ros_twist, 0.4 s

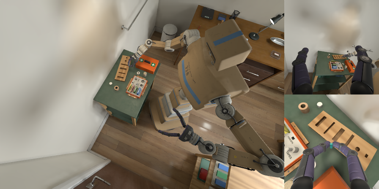R 468 -437 901, 63 13 -77, 21 -98 1, 3, tips 0 -11 145, 0 9 146. L 358 257 1345, 65 -75 -7, -68 -63 37, 126, tips 0 75 146, 0 -74 147. Base. Camera 550 333 2075, -11 -34 -94, -97 22 4

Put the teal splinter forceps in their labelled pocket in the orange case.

right_twist: {linear: {x: -0.002, y: 0.224, z: 0.002}, angular: {x: 0.00, y: 0.01, z: 0.87}}
right_gripper: {position: 0.000}
right_thumb: {thumb_x: 0.000, thumb_y: 0.000, thumb_z: 0.000}
right_index: {index_x: 0.000, index_y: 0.000, index_z: 0.000}
left_twist: {linear: {x: 0.000, y: 0.000, z: 0.000}, angular: {x: 0.00, y: 0.00, z: 0.00}}
left_gripper: {position: 0.126}
left_thumb: {thumb_x: 0.000, thumb_y: 0.000, thumb_z: 0.000}
left_index: {index_x: 0.000, index_y: 0.000, index_z: 0.000}
cmd_vel: {linear: {x: 0.000, y: 0.000}, angular: {z: 0.000}}
